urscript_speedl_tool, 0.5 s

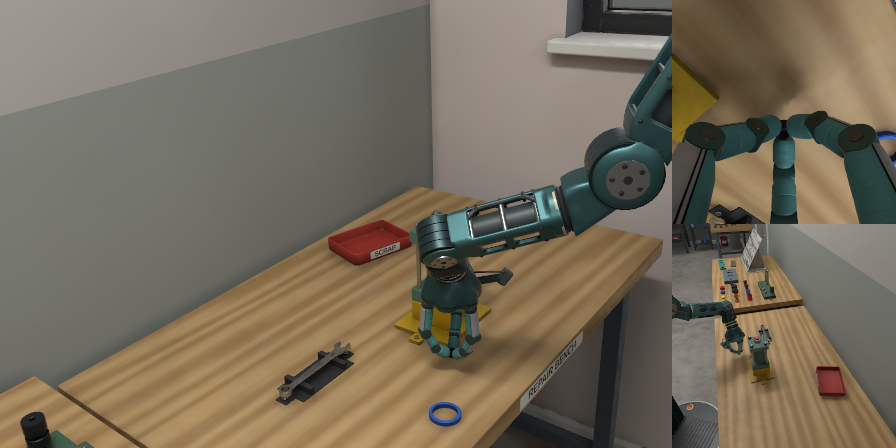R 143 686 1005, 0 100 0, -34 0 -94, 7, tips 0 -12 151, 10 6 152, -10 6 151. Base. Camera 729, -3 41 91, 100 7 0

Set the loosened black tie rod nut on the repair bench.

speedl(in_tool([0.001, 0.001, 0.045, -0.01, 0.00, 0.02]), a=5)
rq_move(255)
set_thumb([0.000, -0.013, 0.010])
set_index([0.014, 0.010, 0.016])
set_middle([-0.016, 0.008, 0.016])
set_base([0.000, 0.000, 0.000])
